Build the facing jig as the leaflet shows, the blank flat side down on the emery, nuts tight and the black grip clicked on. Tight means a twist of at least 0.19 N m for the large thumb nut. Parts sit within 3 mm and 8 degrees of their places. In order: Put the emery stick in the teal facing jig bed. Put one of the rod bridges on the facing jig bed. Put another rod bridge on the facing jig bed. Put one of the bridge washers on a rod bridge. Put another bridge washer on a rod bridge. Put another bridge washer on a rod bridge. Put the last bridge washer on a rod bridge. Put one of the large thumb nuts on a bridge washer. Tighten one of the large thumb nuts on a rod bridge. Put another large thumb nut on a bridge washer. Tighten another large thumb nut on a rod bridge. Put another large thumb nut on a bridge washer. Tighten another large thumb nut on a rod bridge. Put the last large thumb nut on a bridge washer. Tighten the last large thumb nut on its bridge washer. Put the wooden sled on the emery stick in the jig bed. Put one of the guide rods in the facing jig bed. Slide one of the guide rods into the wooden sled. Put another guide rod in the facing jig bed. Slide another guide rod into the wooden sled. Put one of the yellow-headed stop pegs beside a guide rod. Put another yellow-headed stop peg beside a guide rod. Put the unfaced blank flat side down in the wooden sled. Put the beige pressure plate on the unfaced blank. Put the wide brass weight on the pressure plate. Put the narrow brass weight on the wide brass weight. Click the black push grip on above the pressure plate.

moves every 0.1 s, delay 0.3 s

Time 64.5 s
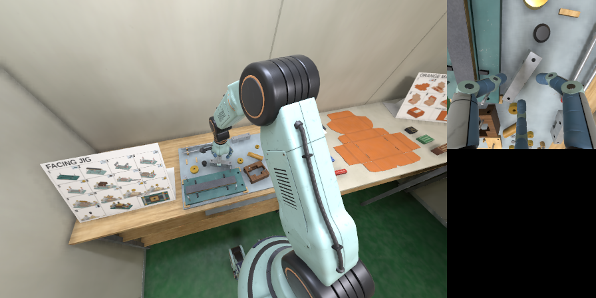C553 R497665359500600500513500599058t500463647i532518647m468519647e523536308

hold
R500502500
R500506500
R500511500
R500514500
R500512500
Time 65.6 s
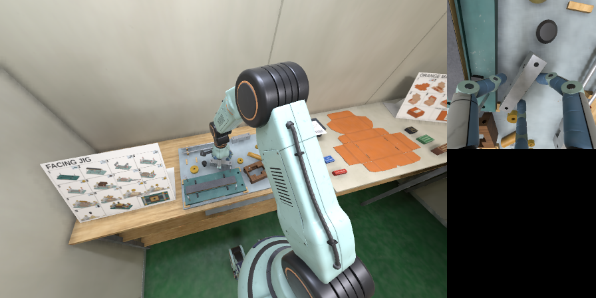C553 R497671359500600500513500599058t500463647i532518647m468519647e522540311

Rt500508503
Rt500508502i494497502m505497502
Rt500512500i492495500m508495500
Rt500514498i491495499m509495499
Rt500514498i491494499m509495499
Rt500515496i491494498m509494498
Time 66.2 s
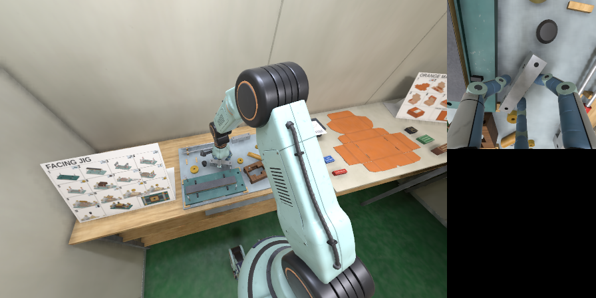C553 R497671359500600500513500599042t500473649i526515649m474515649e522540311

Rt500517495i492492498m508492498
Rt500517494m506491498
Ri496492498m504491498
Rm503491498
Ri497492498
hold
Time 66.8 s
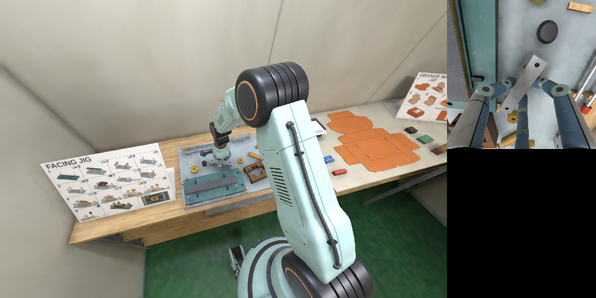C553 R497671359500600500513500599030t500480650i519515649m480515649e522540311

R501496500
R501489500500501500500
R502476497500504500500
R504464494500508500500
R506459490500513500500
R509462486500518500500
R511474482499524500500
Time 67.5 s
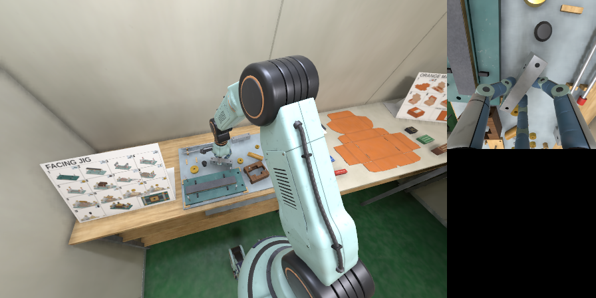C553 R498662358500600500519500598030t500480650i519515650m480515650e524534306

R513487479499528500500
R515495477499531500500
R515498476500532500500
R516500475500533500500
R516500476499533500500
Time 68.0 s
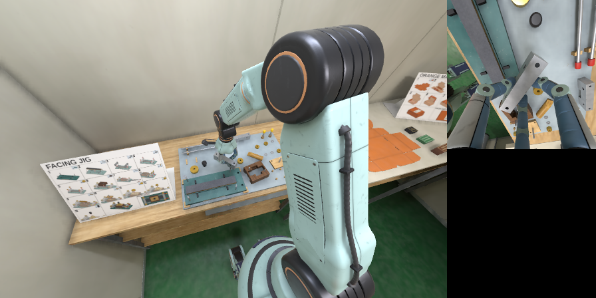C553 R505650346499600500566500575030t500480650i519515650m480515650e531523295

R515501478499530500500
R512502480500526500500
R508502487500517500500
R504502493499509500500
R502502497499504499500
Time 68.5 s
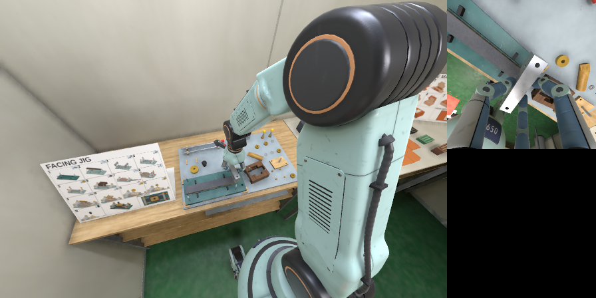C553 R513651334499600501595500530030t500480650i519515650m480515650e535518288

hold
R500499500500500500500
R500499500
hold
hold
